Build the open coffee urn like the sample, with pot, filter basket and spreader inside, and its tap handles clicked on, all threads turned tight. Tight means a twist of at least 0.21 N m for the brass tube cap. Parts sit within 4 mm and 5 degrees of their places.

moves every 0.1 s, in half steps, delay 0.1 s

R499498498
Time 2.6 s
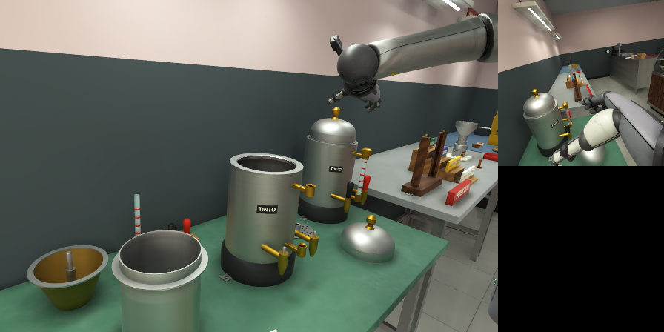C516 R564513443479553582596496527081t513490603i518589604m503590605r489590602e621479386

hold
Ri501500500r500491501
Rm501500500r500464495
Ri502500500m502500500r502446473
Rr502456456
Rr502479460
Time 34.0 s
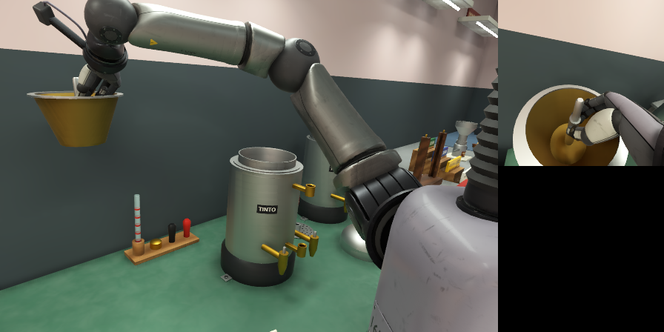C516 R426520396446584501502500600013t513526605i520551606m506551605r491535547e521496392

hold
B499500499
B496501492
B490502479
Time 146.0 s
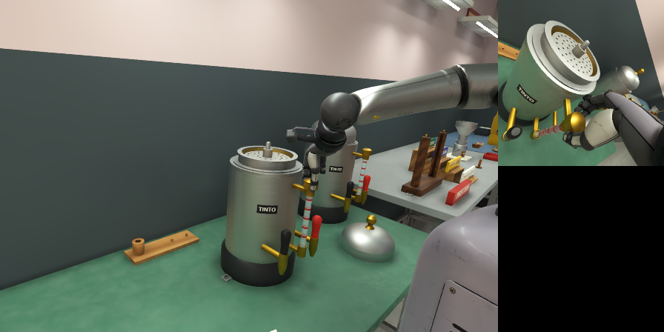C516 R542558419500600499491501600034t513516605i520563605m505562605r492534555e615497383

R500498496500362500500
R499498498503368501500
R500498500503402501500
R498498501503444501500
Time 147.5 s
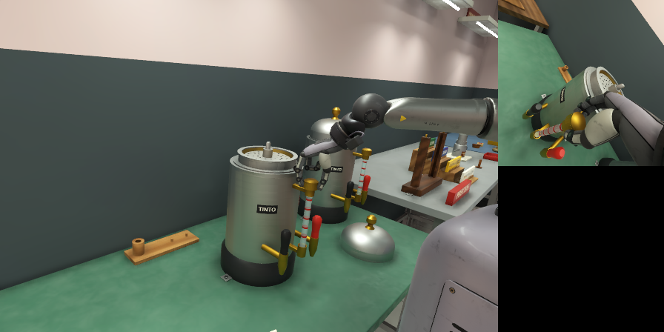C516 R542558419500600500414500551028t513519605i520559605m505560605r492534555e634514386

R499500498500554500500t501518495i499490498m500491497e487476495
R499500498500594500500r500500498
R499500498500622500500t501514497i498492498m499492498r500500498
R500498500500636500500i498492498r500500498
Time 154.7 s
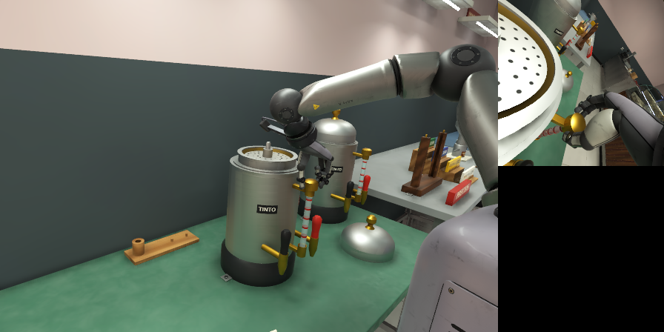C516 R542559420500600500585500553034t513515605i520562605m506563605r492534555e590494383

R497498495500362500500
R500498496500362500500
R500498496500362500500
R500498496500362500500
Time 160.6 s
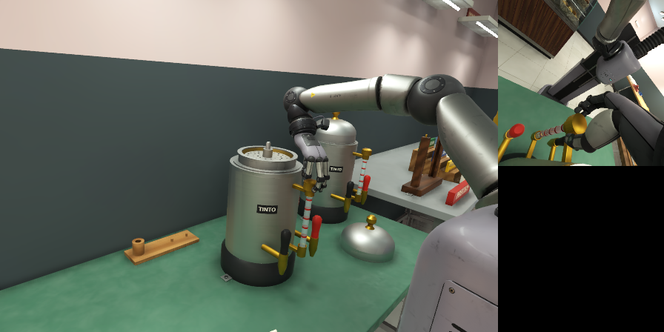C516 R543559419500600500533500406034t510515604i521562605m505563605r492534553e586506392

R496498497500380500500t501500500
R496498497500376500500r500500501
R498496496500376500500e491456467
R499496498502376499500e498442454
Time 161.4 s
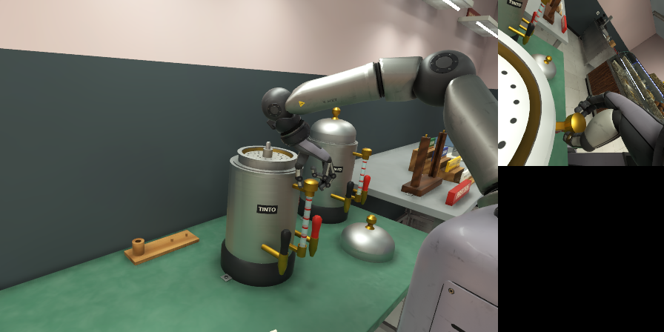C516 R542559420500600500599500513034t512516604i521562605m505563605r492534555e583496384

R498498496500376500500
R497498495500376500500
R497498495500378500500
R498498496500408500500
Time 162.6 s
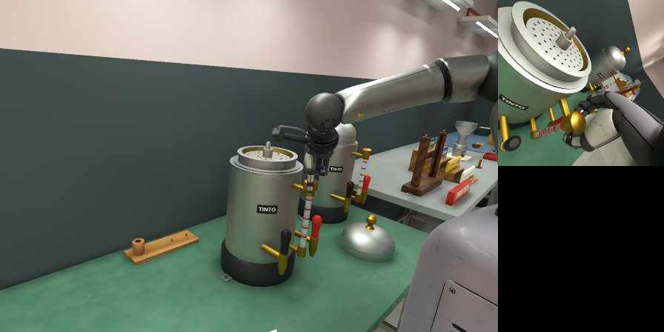C516 R542559419500600500530500595034t512515604i521562605m505563605r492534555e607494382

Rt500512500i500489500m500488500
Rt500502500i500494500m500495500
R499500498t502515496i499496498m500496497r500500499
Rt504530488i498490496m499489494r500500497
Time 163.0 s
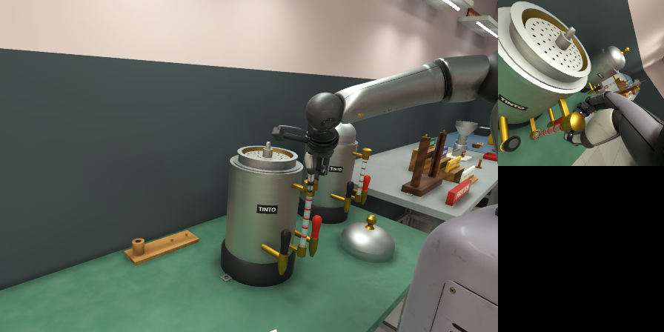C516 R542559419500600500530500595027t512518605i521558606m505558606r492534555e607494382

R498500496500502500500t505540481i497484494m499484492
R500498500500532500500t505537482m499483492
R501498502500570500500t506538481i497479493m500480491r500500498
R501498502502602499500r500500498
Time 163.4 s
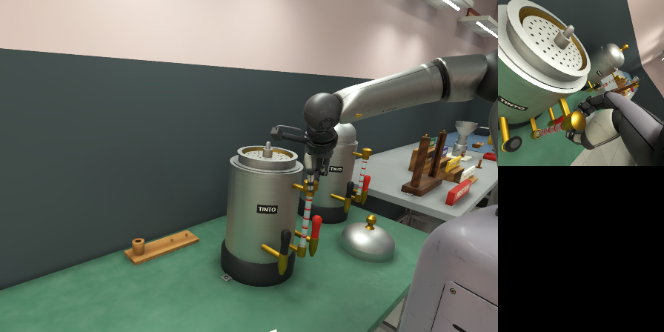C516 R542559419500600500537500593024t510521604i520558605m504558605r492534552e606494382

R503498501502614499500i498481493r500500498
R504498498502590499500t514539481i498483494r500500498
Rt518539481r500500498
R501496497499520498500t521538481m497480491r500501498
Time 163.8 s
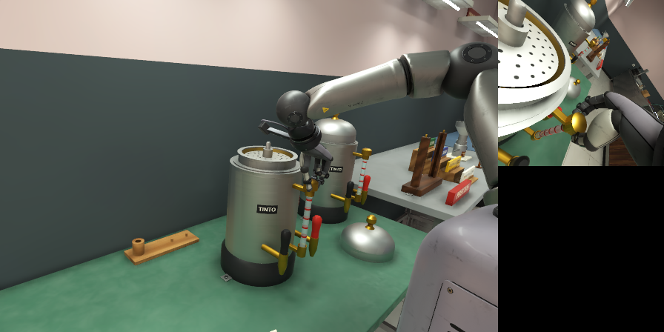C516 R542559420500600501581500558021t501522603i522554604m507558605r492534550e592493382

hold
Rt522538480m497479490r500501499
R503498496500502500500
Rt523539479i495484493r500501499
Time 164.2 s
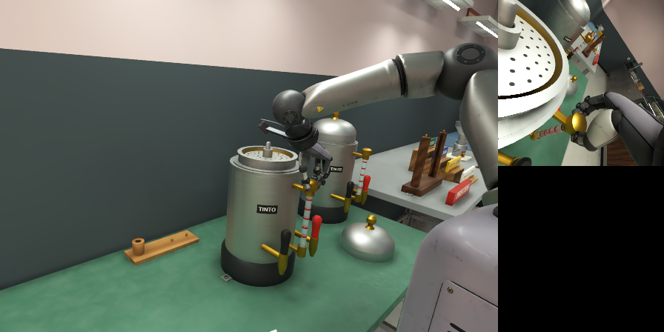C516 R542559420500600500584499555021t502523603i523554604m506558605r492535548e590493383

hold
Rt515525491i496489496m499487495
Rt498505499i500497500m500498500r500499500
Rt495500499i501500500m501501500r500499501
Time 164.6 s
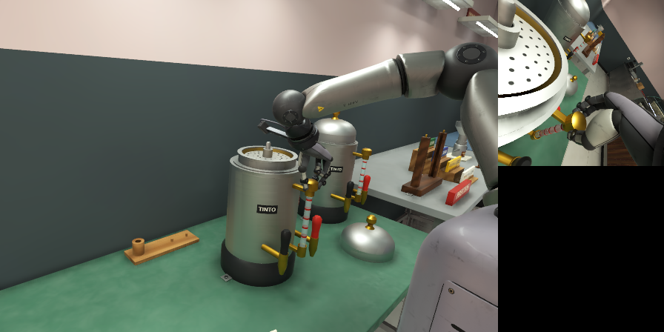C516 R542559419500600500584500555023t508521604i522556605m504558605r492536547e590493383

R504498498t496499499i501501500m501503500
Rt498498499i500503500m500504500
Rt500494499i500506500m500506500r500500501
Rt505489500i498512500m500509500r500499504
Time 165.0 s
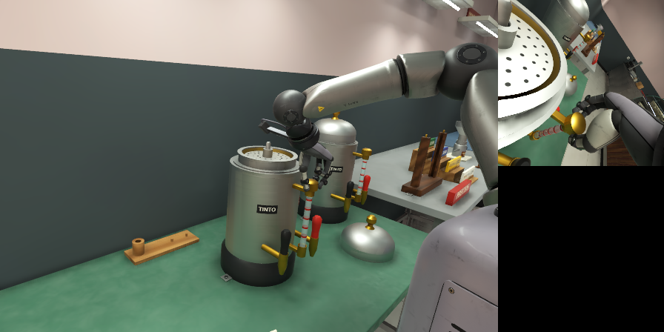C516 R542559419500600500584500554030t504518603i523558605m505562605r492535548e590493383

Rt507492501i498508500m500505500r500499505
Rt507496501i497505500r500499505
Rt504501501
Rt503502501r500500502
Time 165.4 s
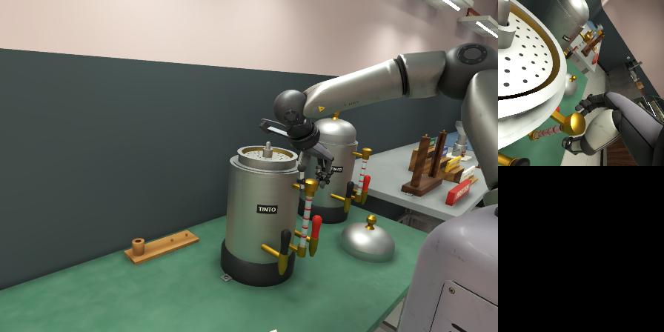C516 R542559420500600500584500554046t510509604i521567605m505568605r492534554e590493383

hold
R499488498
R499468498r500500501
R503446501501500502500
R518430509506504504500
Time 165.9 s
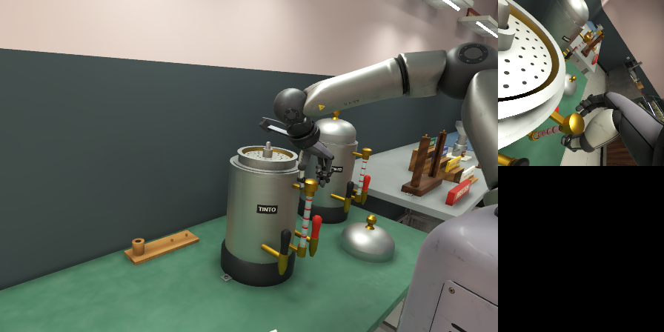C516 R542558420500600500584500554044t512511605i520567605m505568605r492534555e591493382

R539436521512508507500
R566466542518510509500
R587502556519512511500
R597534565521512512500
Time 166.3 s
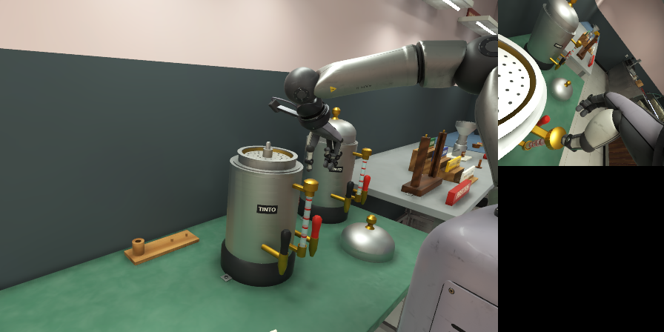C516 R547548423497600506586500551044t512511605i520567605m505568605r492534556e597490380

R597552565521512512500
R596560563522512509500
R595562561522512509500
R593562560522512509500e575544513
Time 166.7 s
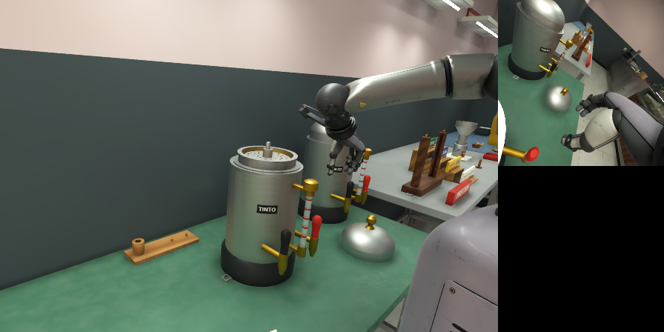C516 R564555435491598518589500545044t512511605i520567605m505568605r492534556e611494382

R593564560522512509500e572546512
R594564562522512509500
R594564562522512509500
R594564562524512509500
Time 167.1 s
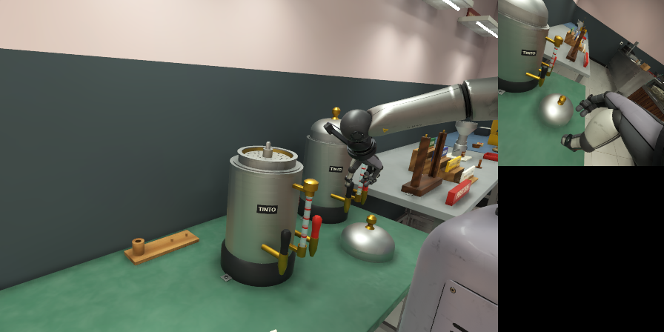C516 R580566446487594531592500539044t512511605i520567605m505568605r492534556e623501384

R593564560523512507500
R591566561523512507500
R587568556523512507500
R577568550520510506500
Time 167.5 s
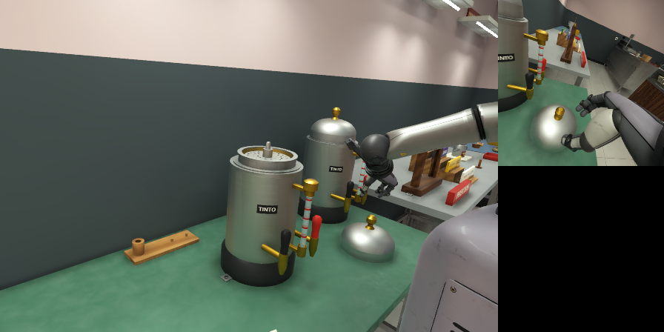C516 R596577457485589544595500532044t513511605i520567605m505568605r492534556e632509384

R564566541518510505500
R547560529515508504500
R531550519512506503500
R515532508
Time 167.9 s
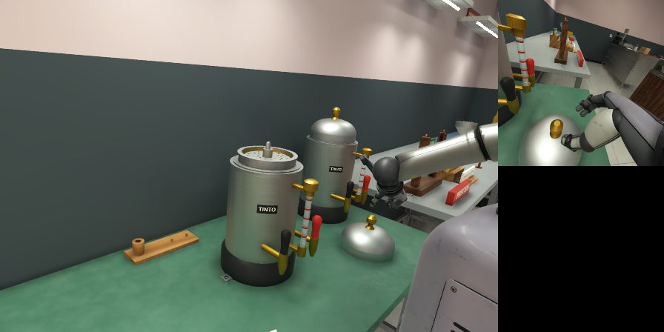C516 R607588465485583554596500526044t513511605i520567605m505568605r492534556e635517386

R506514504504502500500
R500502500
hold
hold
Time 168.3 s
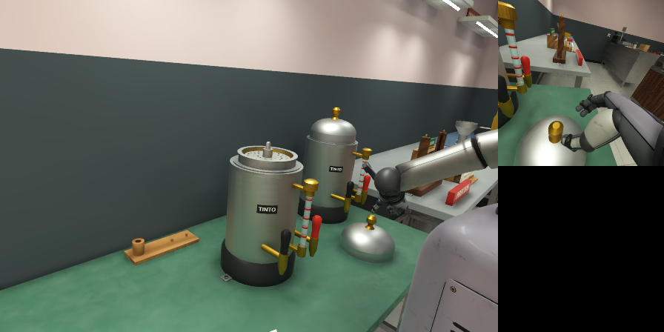C516 R610592467485581557597500525044t513511605i520567605m505568605r492534556e635519387

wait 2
R494508510
R491520522
R487534533
R486544536
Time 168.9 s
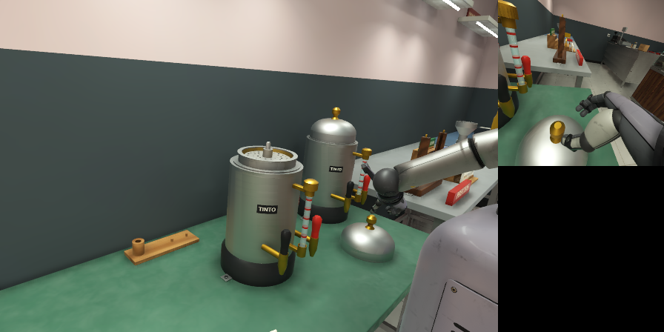C516 R609593468486581557597500525044t513511605i520567605m505568605r492534556e633519389

R488544530
R490542520
R493534512
R497526504
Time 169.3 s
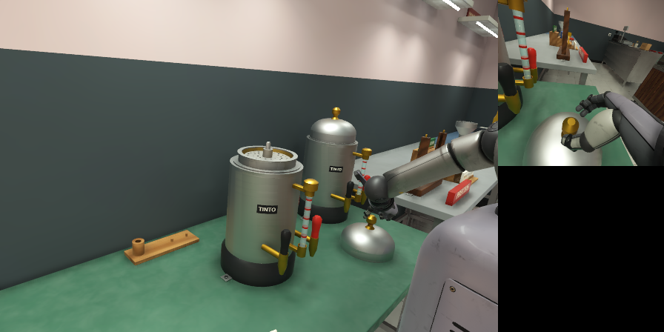C516 R607601474486581557597500525044t513511605i520567605m505568605r492534556e626522394

R498516501
hold
hold
hold
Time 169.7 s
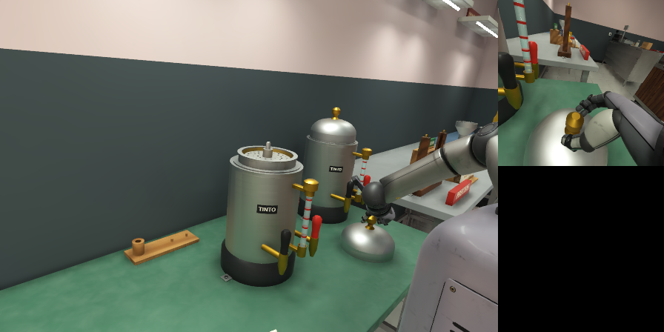C516 R607605475486581557597500525044t513511605i520567605m505568605r492534556e624524396

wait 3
Rt500505500i500495501m500495500
hold
Rt500505500i500495500m500495500
Rt500505500i500493500m500495500
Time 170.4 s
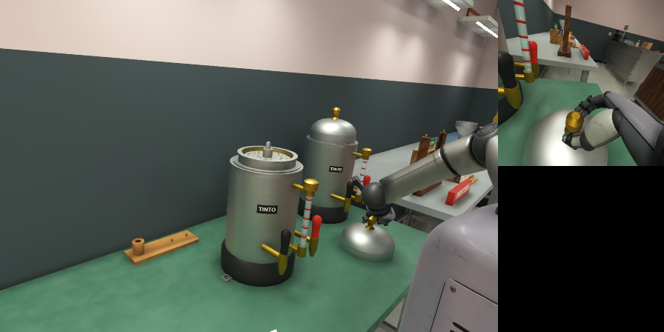C516 R607605475486581557597500525036t513515605i520563606m505564605r492534556e624524396

Rt500505500i500493500m500495500
Rt500505500i500494500m500495500
Rt500505500i500499500m500495500
Rt500501500m500495500
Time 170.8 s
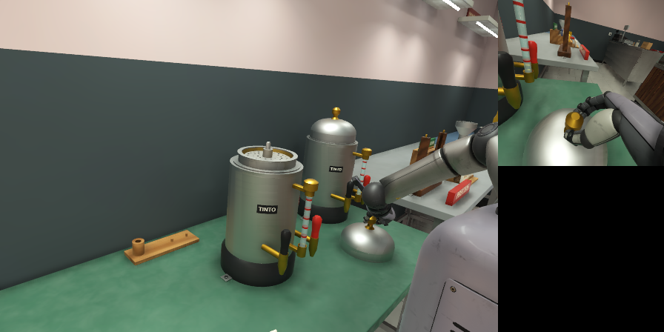C516 R607605475486581557597500525026t513519605i520558606m505558606r492534556e624524395

Rt500504499i500496499m500499499
Rt500509497i499492498m500497498r500500499
Rt501513497i499491498m500496498r500500497
Rt501512497
R499490498
R499476498r500500498
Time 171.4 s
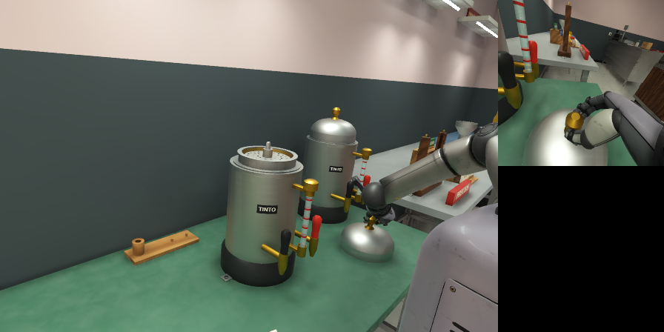C516 R607605475486581557597500525024t513520604i520557606m505557605r492534553e624524396

R499458498500498500500t501512497m500495498r500500498
R498440496500496500500t502513497i499492498m500494498r500500498
R498420496501494502500t503515497i499491498r500500498
R496404497501492502500t503515496r500500498e540474468
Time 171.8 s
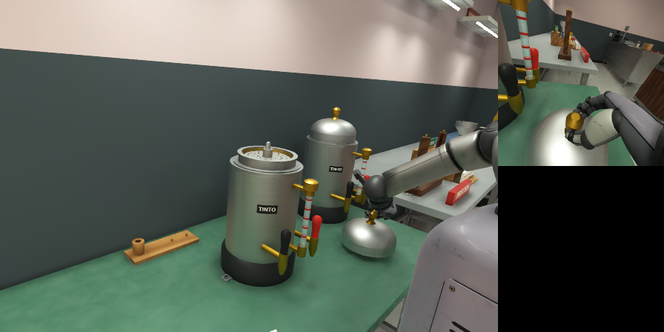C516 R607599475485581557597500526024t511520604i521557606m505557605r492534551e626522394

R495388498500490500500m500494498r500500498
R490374498502488499500r500501498
R486364498502488499500
R481358498502488499500
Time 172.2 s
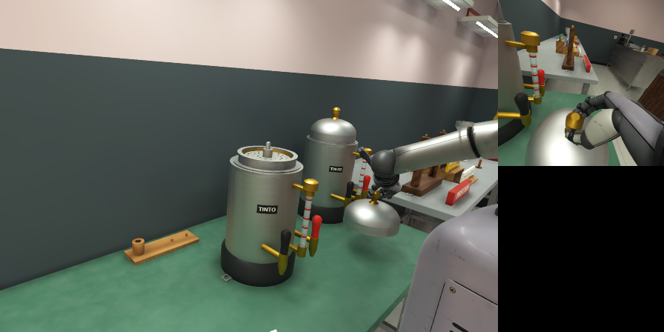C516 R606580475481581556595500532023t512521604i521557606m505557605r492534548e633517388

R475358499500488500500
R469360499500486500500t504515496i498491497r500501499
R457364498500486500500
R446368499500486500500
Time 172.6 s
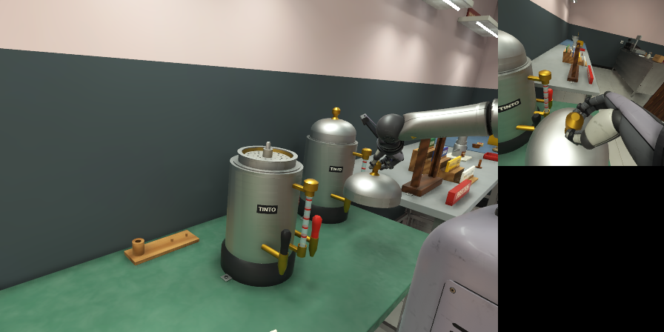C516 R602557475477581554592500539023t512521604i521557606m505557605r492535548e635510383

R433374499500488500500
R418386499500488500500
R402402498502486499500
R386418497502486499500
